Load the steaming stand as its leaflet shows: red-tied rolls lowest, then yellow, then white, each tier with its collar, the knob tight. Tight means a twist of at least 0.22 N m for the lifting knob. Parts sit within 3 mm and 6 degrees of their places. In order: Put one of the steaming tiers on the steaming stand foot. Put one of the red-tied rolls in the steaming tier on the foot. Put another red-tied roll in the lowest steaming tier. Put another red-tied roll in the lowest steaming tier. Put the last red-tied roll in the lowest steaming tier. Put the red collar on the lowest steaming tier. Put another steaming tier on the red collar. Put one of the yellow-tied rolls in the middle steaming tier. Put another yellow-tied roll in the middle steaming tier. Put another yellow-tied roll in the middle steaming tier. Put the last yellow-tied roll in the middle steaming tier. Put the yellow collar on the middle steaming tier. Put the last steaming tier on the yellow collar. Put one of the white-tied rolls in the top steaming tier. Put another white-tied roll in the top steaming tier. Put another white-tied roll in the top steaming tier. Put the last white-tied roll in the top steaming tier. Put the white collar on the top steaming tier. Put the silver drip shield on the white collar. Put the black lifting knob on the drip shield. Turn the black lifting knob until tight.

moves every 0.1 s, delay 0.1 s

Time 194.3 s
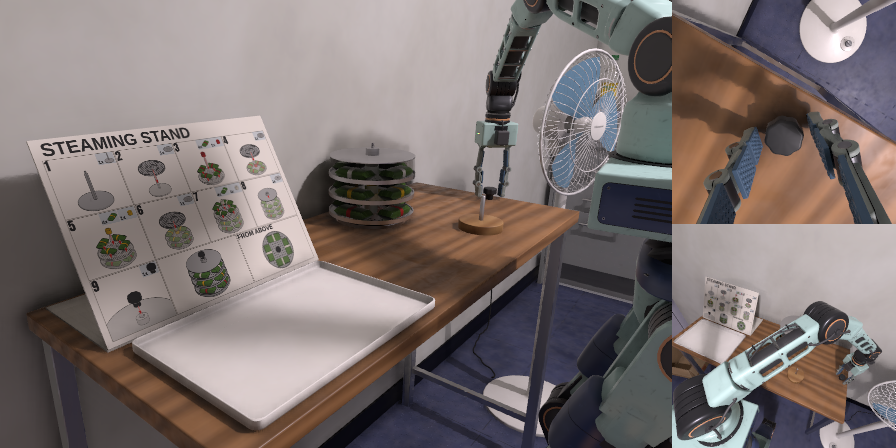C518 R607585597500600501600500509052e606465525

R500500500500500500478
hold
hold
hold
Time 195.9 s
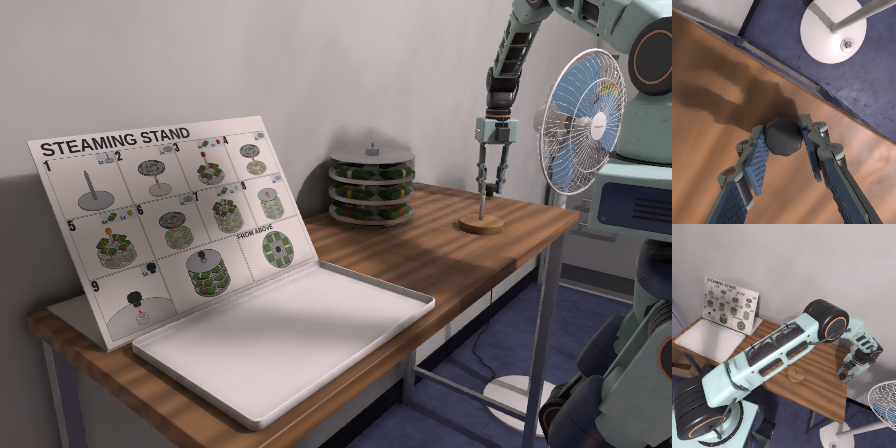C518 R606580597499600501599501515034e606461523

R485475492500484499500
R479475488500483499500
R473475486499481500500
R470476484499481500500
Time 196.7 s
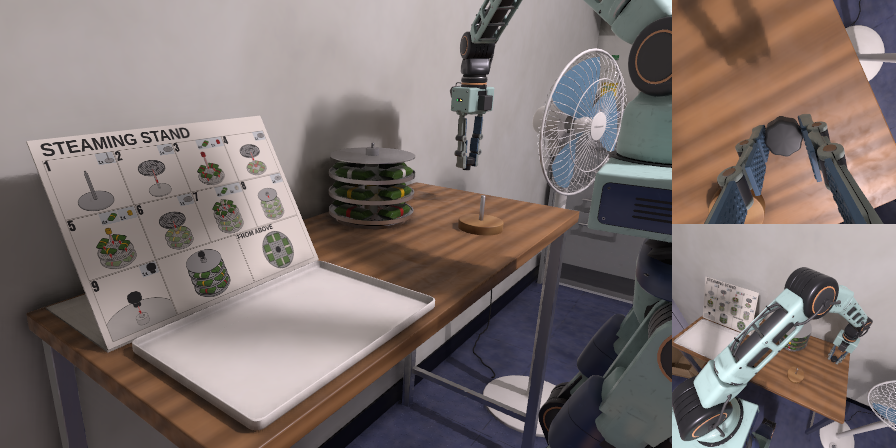C518 R585561585500600501579500561034e600445512

R463480480499481500500
R462480480499481500500
R462481479500482500500
R461481479500482500500
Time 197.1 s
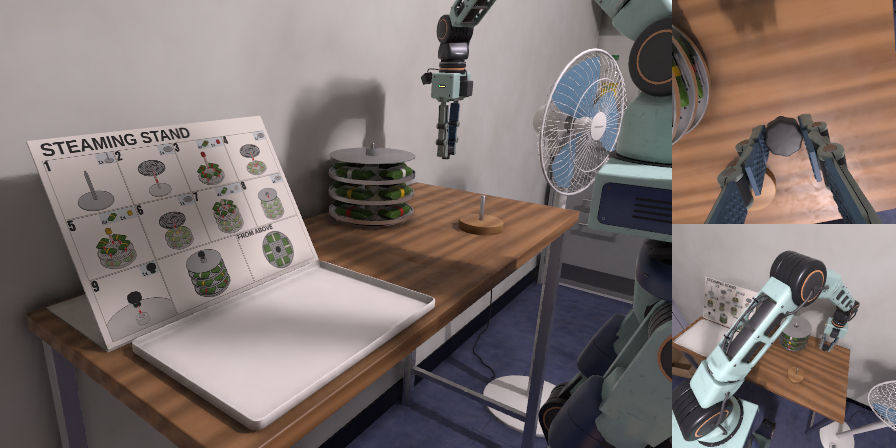C518 R567551576500600501556499583034e595438503

R461482479499481500500
R462484480499481500500
R462484481500481500500
R462485480500482501500
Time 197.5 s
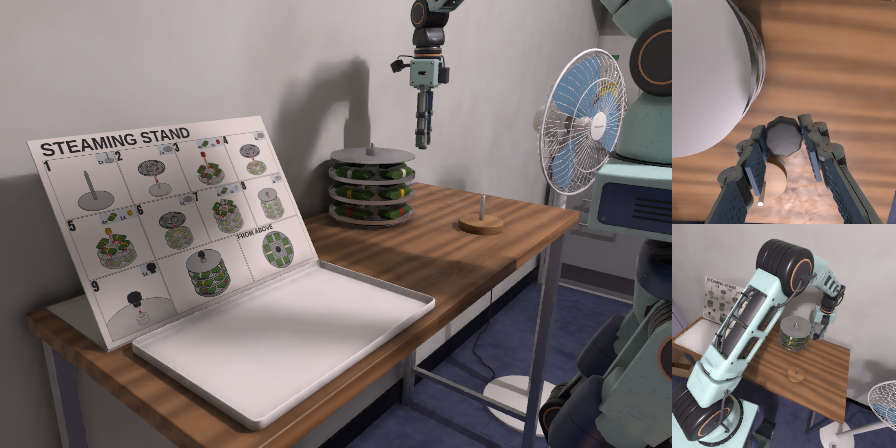C518 R550543566500600501530499595034e591435498

R465486481500482500500
R466487481499481500500
R467489483499482500500
R469491484500482501500
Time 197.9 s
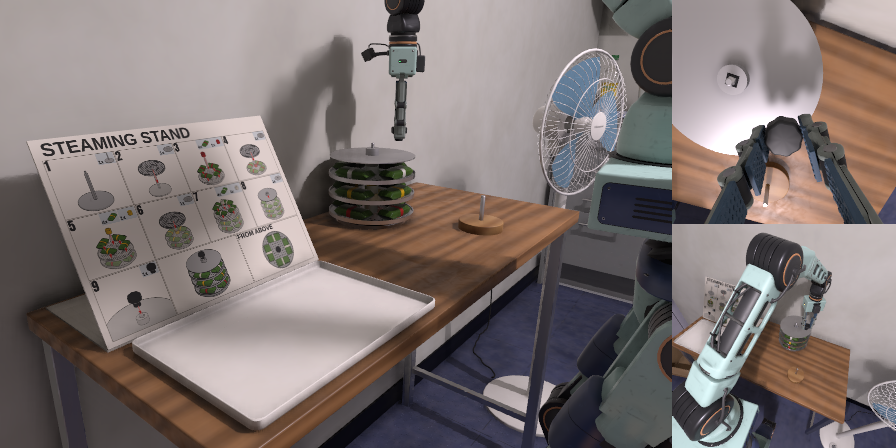C518 R535538558500600500503500600034e586435495

R472492484500482501500
R476493487500482500500
R480497490500482500500
R486501493500484500500
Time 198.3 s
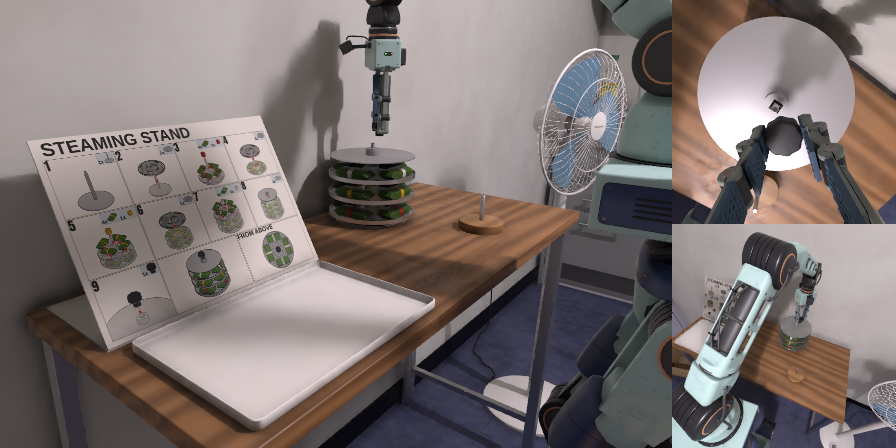C518 R524535552500600501475499597034e583436494

R492504496500489501500
R497507499500495501500
R500506500
hold
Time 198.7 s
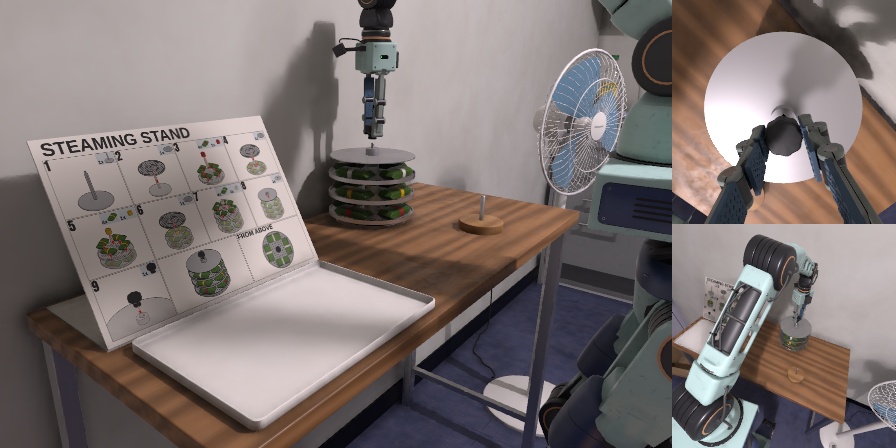C518 R522537551499600501465499594034e583436494

R500500500500500500500
R500500500
hold
R501502500
R501504500
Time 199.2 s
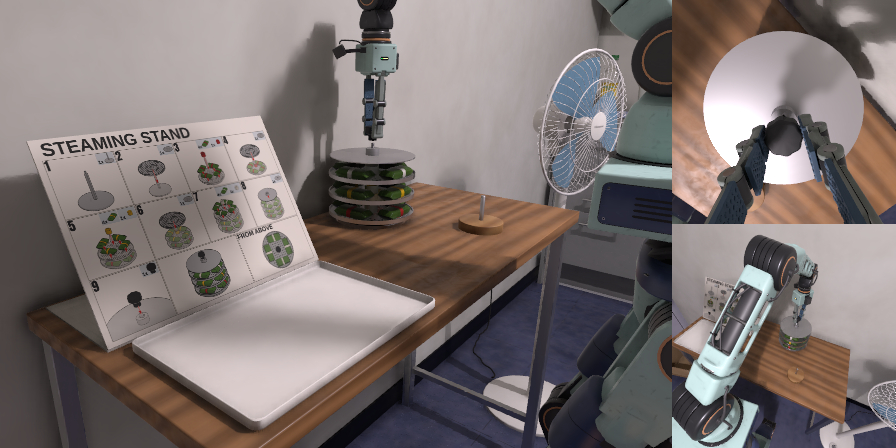C518 R522538551499600501465499594034e583437494

R500506500
R500506500
R500506500
R500505500
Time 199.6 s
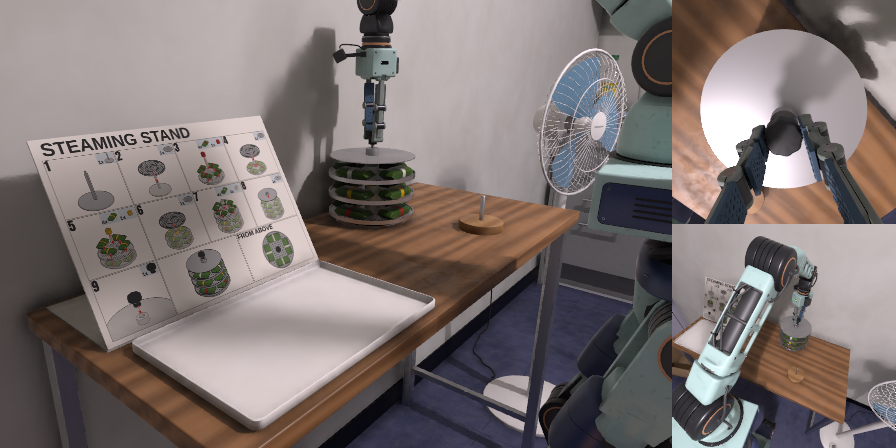C518 R522540551499600501465499594034e582437495

R500503500
hold
hold
R500501500500513500500
R500501500500527500500
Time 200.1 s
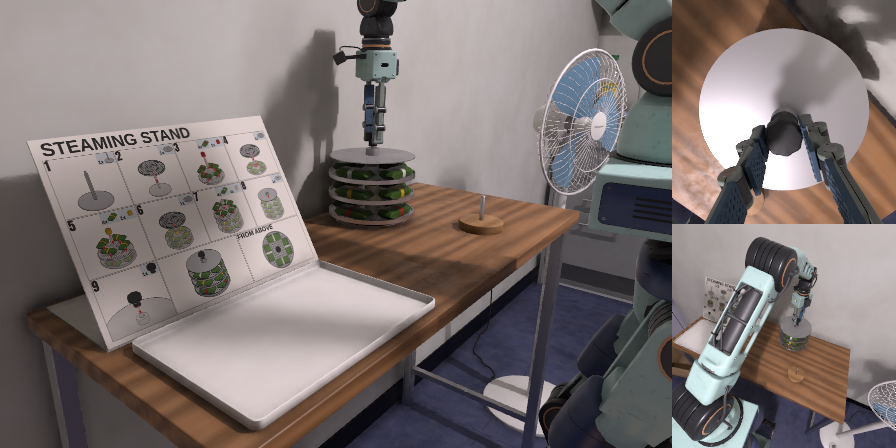C518 R522541551499600500465499594034e582438495

R500501500500540500500
R500501500500548500500
R500501500500552500500
R500501500500552500500
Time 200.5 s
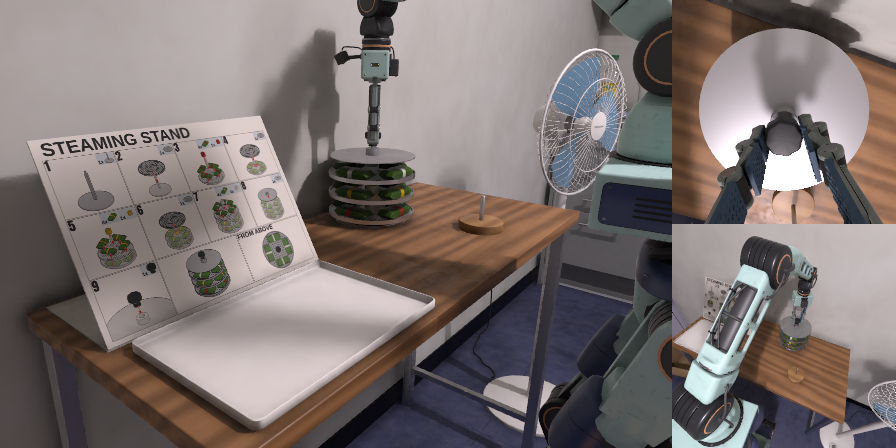C518 R522541551499600500528500596034e578437491

R499501500500553500500
R499501500500553500500
R499501500500553500500
R500501500500552500500
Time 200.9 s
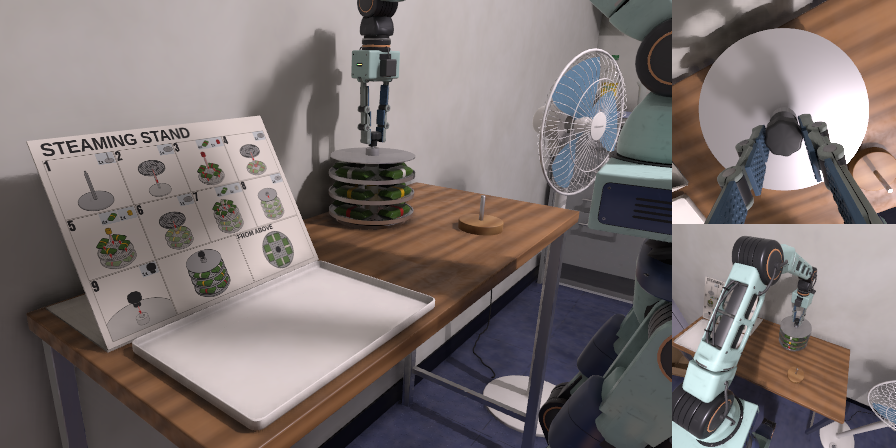C518 R522541551499600501589501546034e574438487

R500501500500552500500
R499501500500552500500
R499501500500552500500
R499501501500552500500
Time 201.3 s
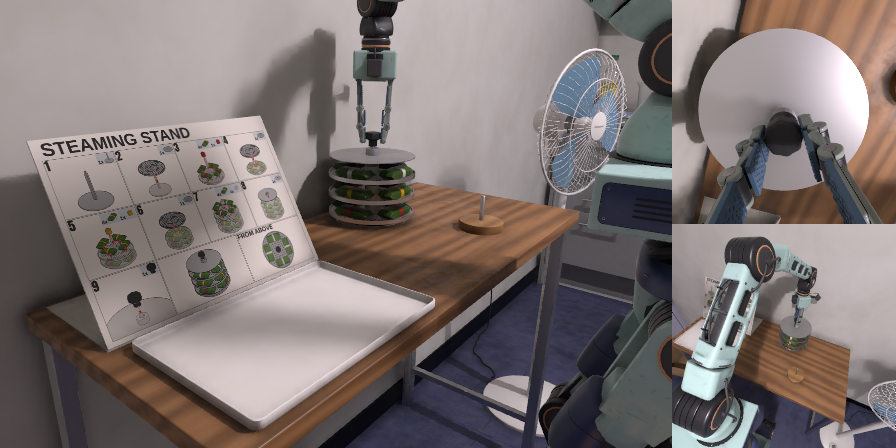C518 R522541551499600501596501471034e570439484

R500501501500553500500e487506490
R500501500500553500500
R499501500500552500500
R499501500500551500500
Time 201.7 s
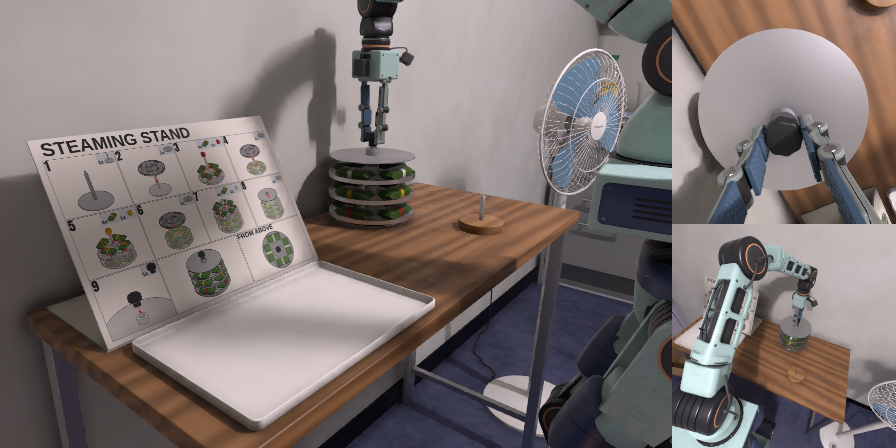C518 R522541551499600500546501411034e565441480

R499501500500552500500
R499500500500549500500
R499500500500535500500
R499500500500519500500
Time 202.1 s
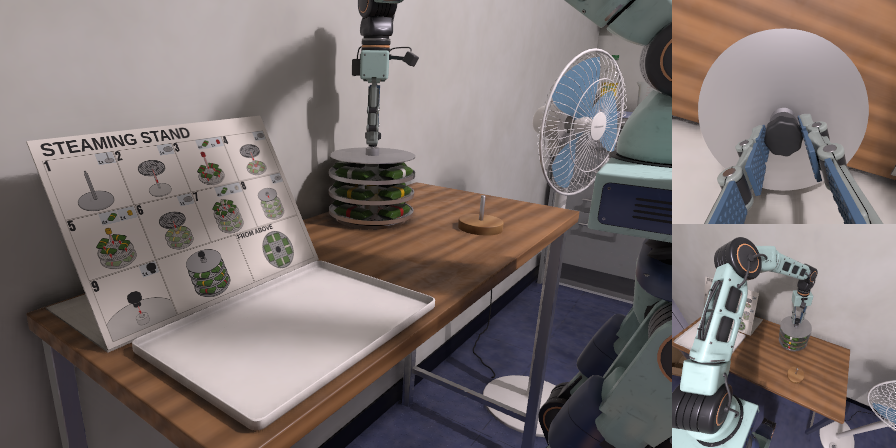C518 R522541551499600501475500403034e561443477

R499500500500512500500
R499500500500510500500
R499500500500510500500
R499500500499509500500
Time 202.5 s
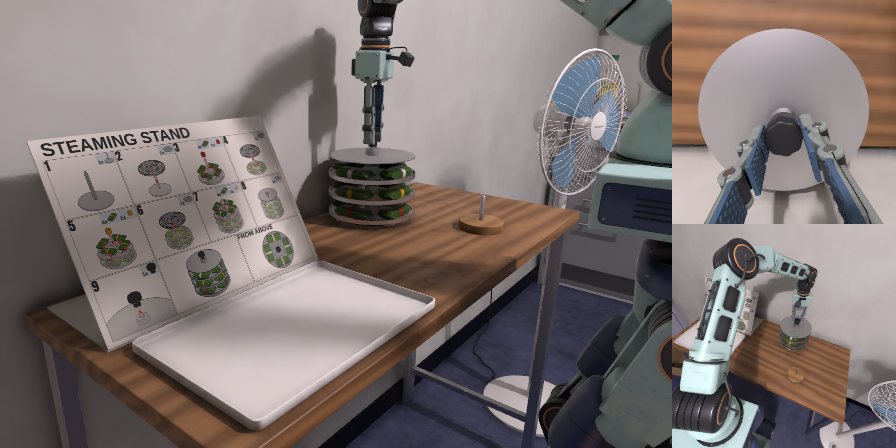C518 R522541551499600501457500410034e560444476

R499500500499506500500
R499500500500502500500
hold
hold
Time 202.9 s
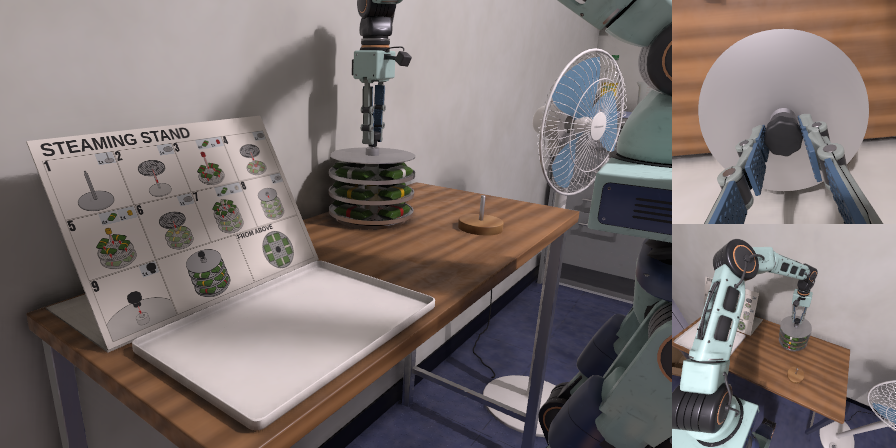C518 R522541551500600501450500413034e560445476

R499500500500487500515
R499500500500472500509
R500501500500460500500
R501500500500452500500
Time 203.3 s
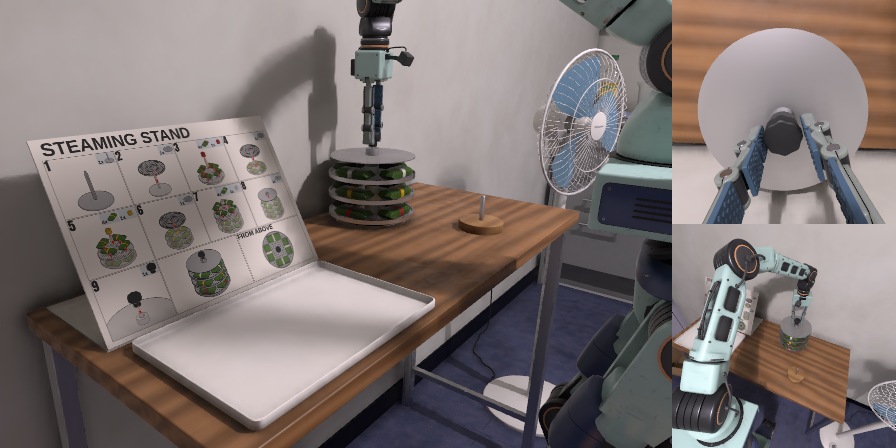C518 R521541551500600501475500403043e562443478

R501500500500448500500
R500500499500448500500
R500500500500449500500
R501499500500448500500
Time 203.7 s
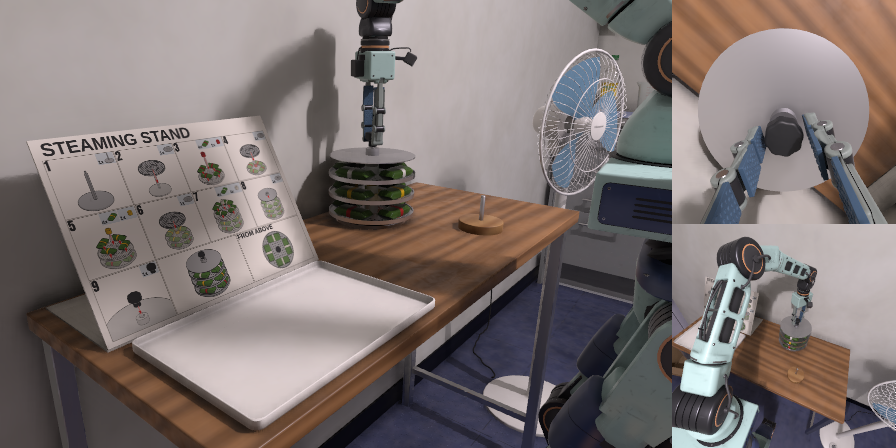C518 R522541551500600501549501413043e566441481

R501500500500448500500
R501501500499448500500
R500500500499448500500
R500500501500448500500
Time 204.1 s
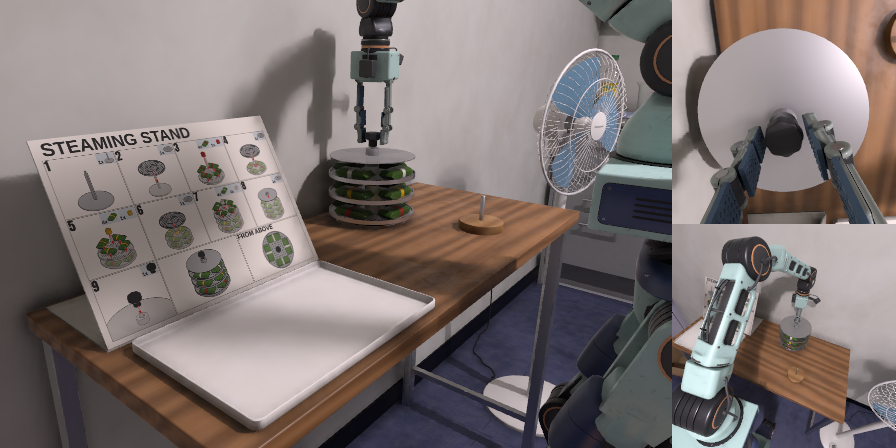C518 R522541551500600500593501464043e570439484

R500500500500448500500
R501500500500449500500
R501500500500449500500
R501500500500448500500
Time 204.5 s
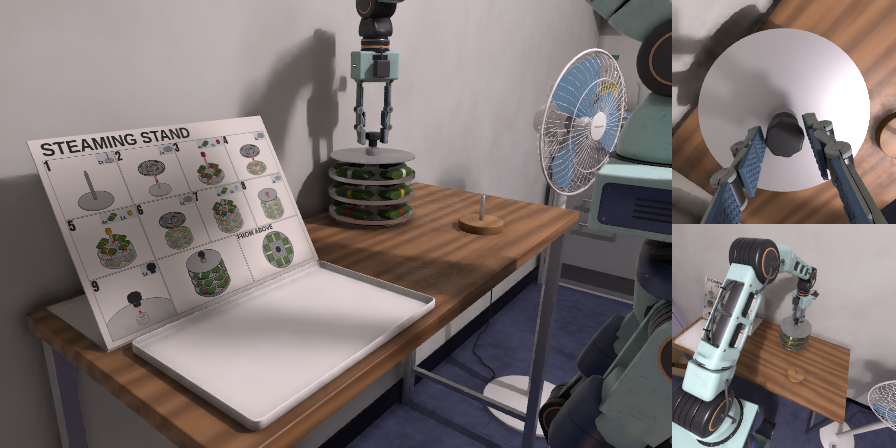C518 R522541551500600501592500540043e574438488

R500500500500448500500
R500500501499448500500
R500500500499449500500
R500500500500449500500
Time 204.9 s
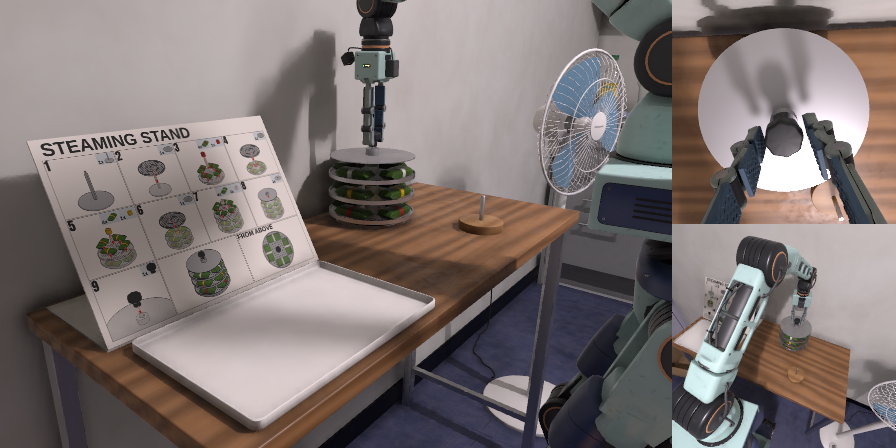C518 R522541551500600500527500596043e579438493

R500500500500449500500
R500500501500448500500
R500501501500448500500
R500500500500449500500
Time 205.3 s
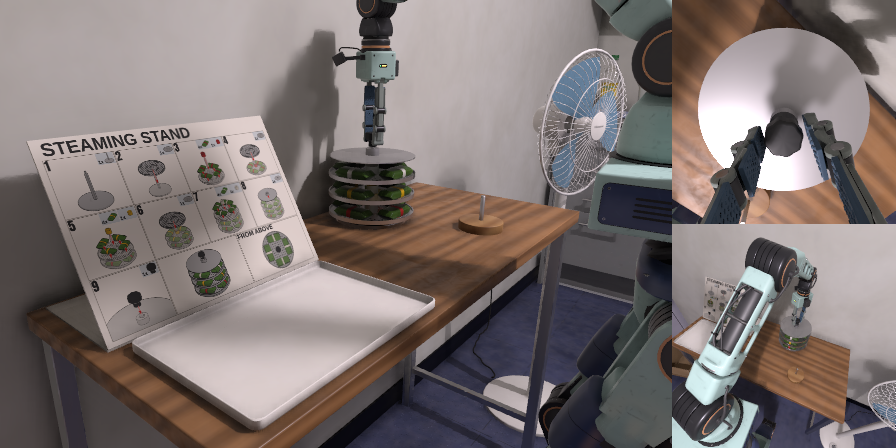C518 R522541551499600500461499592043e582438496

R500500500500448500500
R500500500500448500500
R500501500499448500500
R500501500499450500500
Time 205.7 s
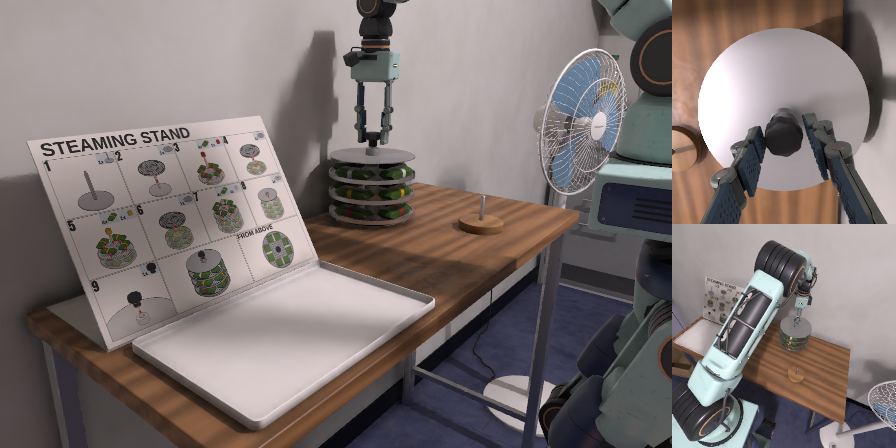C518 R522541551499600501404499529043e587439501

R500500500500457500500
R500500500500468500486
R500500499500495500500
R500500500500521500500
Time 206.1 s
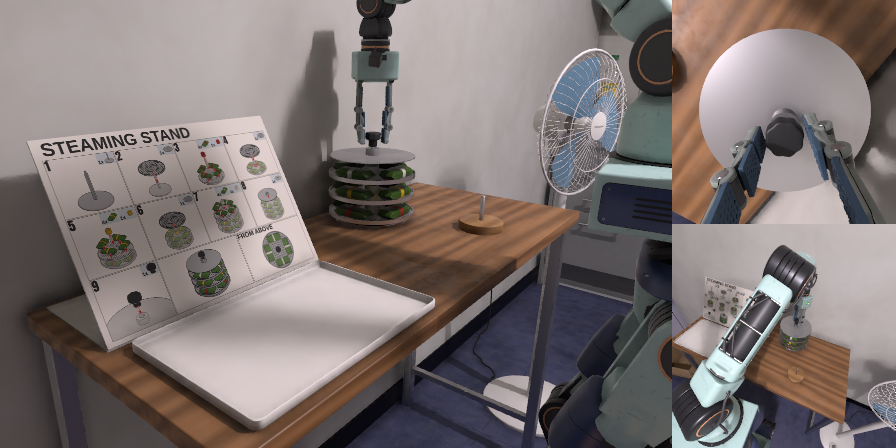C518 R522541551500600500403500475040e589440503

R500500500500538500500
R501500500500548500500
R500500500500552500500
R500500500501551500493
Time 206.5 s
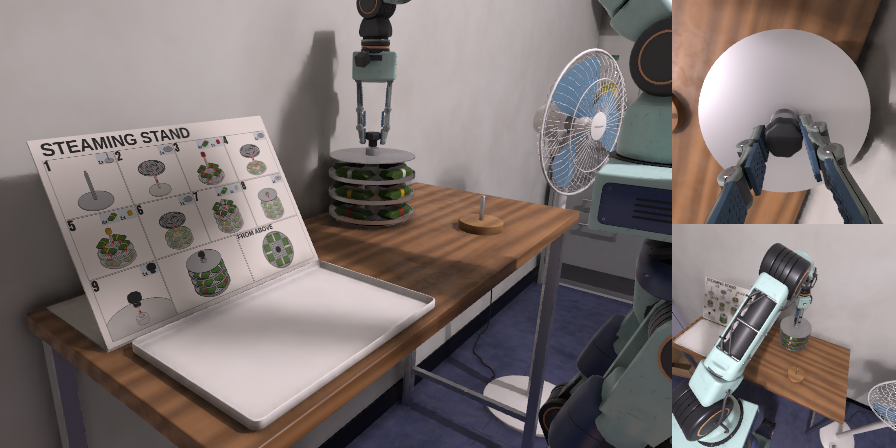C518 R522541551499600500403499525034e587439501

R500500500501552500504
R500500500500552500500
R500500500500552500500
R500500500500552500500
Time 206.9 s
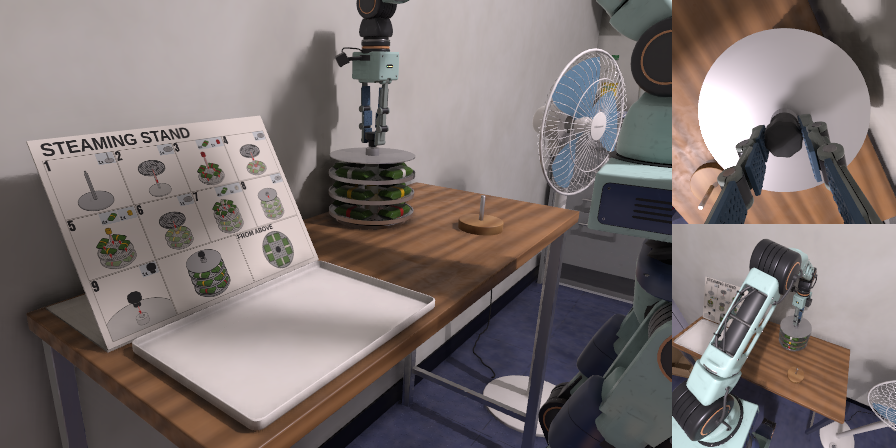C518 R522541551499600500457500590034e582438496

R500499500500551500500
R500499500500552500500e487499487
R500499500500552499500
R500499500500551499500
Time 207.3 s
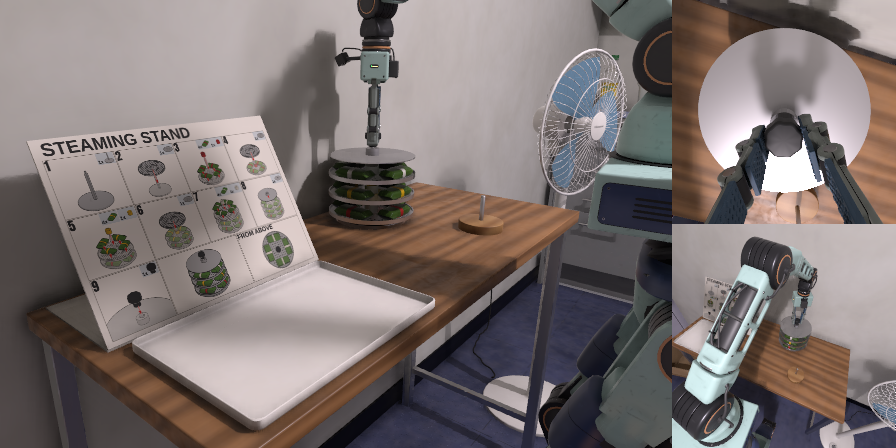C518 R522542551499600500523500597034e579438492

R500499500500552500500
R500499500501553500500
R500499500501552500500
R500499500500551500500
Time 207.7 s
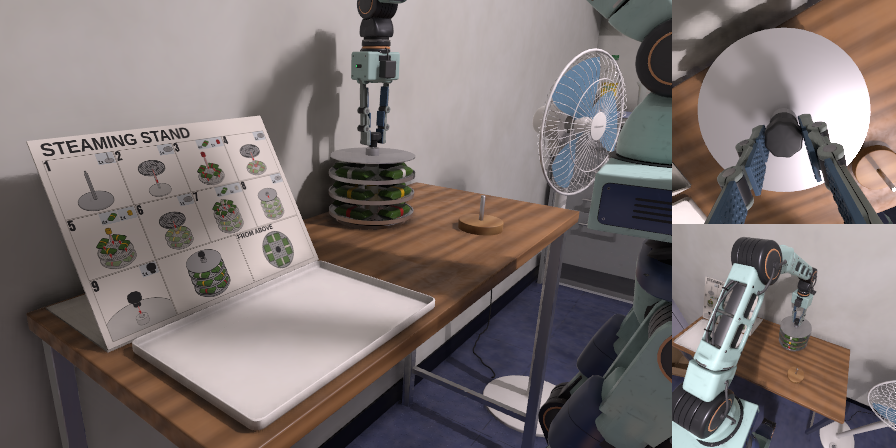C518 R522542551499600500589501545034e573438487

R499499500500552500500
R499499500500551499500
R499499500500552500500
R499499500500552500500
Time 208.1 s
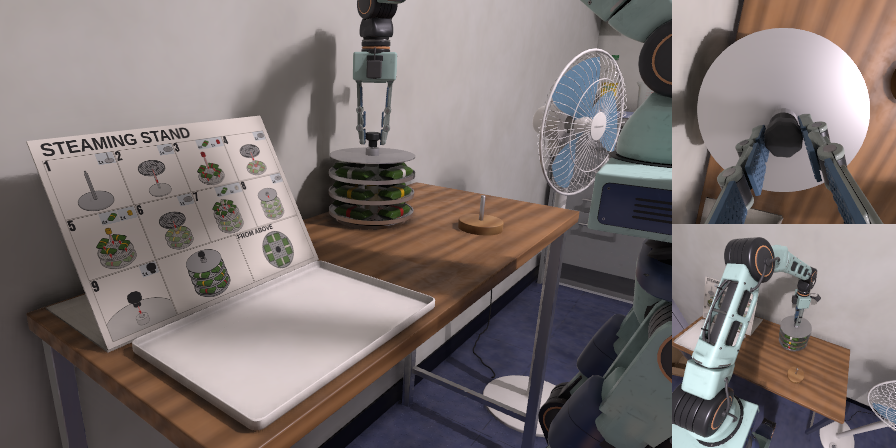C518 R522542551499600500595501469034e569440483

R499499500500552499500
R499499500500551500500
R499499500500551500500
R499499500500551500500
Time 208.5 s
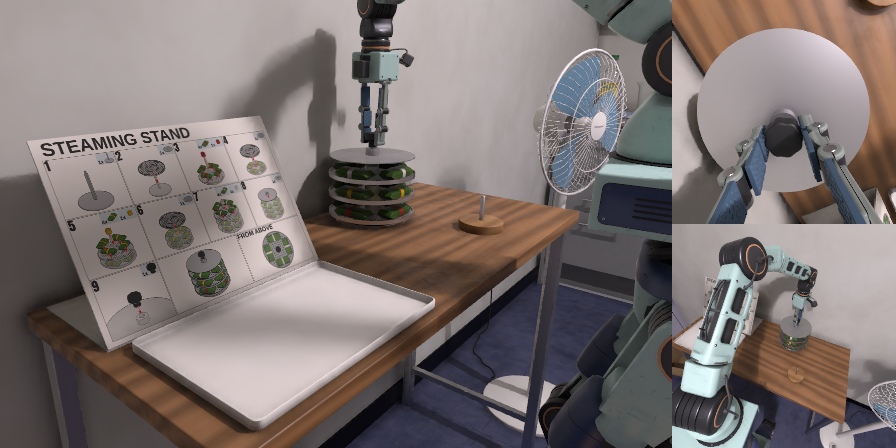C518 R522542551499600500545501411034e565441480

R499499500500551499500
R499499500500551499500
R499499500500544500500
R499499500500533500500
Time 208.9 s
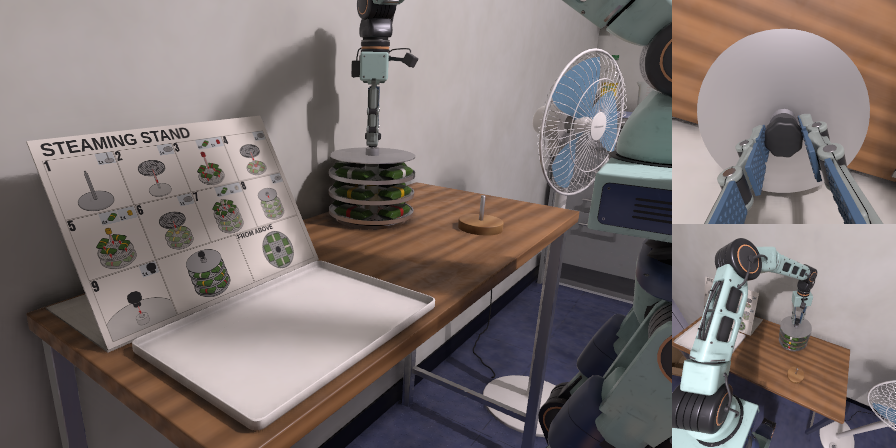C518 R522542551500600500480500402034e561444477

R499498500500518500500
R499498500500506500500
hold
hold
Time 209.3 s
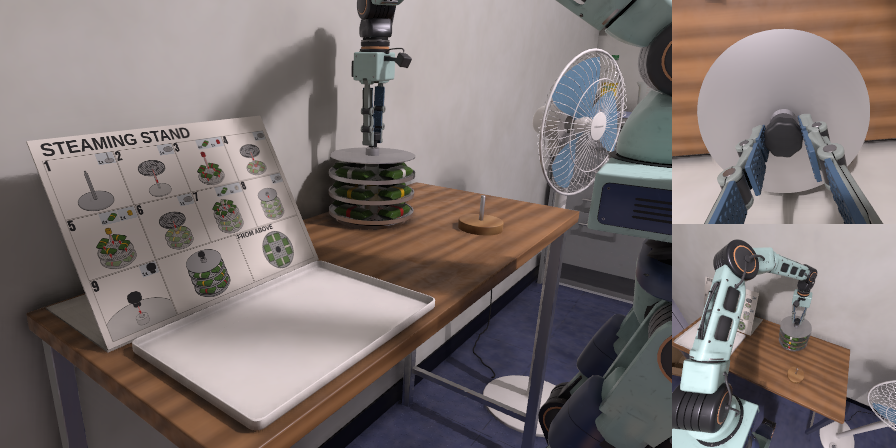C518 R522542551500600500450500413034e560445476

R499498500500486501515
R499499500500472501509
R499499500500460500500
R501501499500451500500
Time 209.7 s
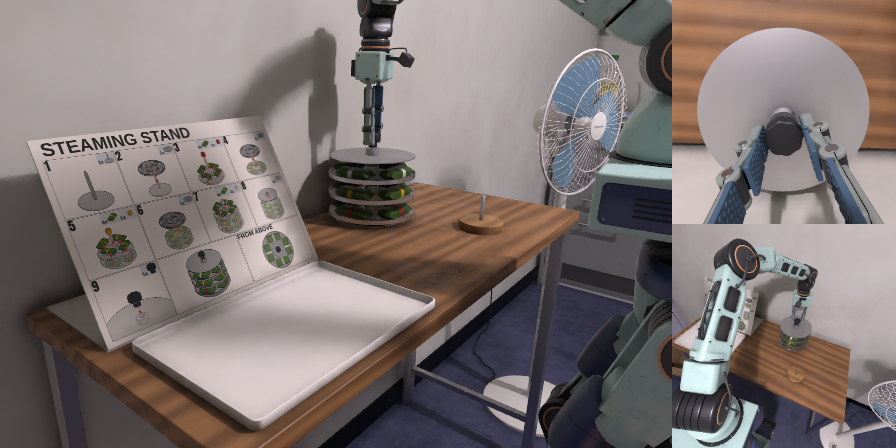C518 R522541551499600500476500403043e562443478

R501500500500449500500
R501500499500448500500
R500500499500448500500
R501500500500449500500
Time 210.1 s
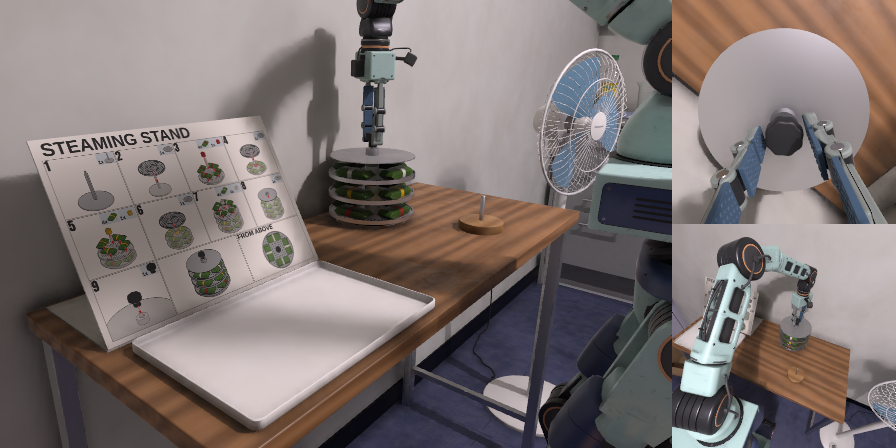C518 R522542551499600501550501413043e566441481

R501500500500449500500
R500501500500448500500
R500500500500448500500
R501500500500448500500
